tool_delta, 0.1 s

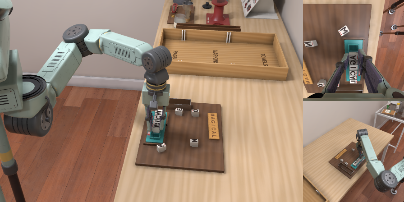R 15 785 994, 0 100 0, -99 0 12, 25. Base. Camera 852, 0 57 82, 100 0 0

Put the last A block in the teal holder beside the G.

R500500505500500500492 B500500500
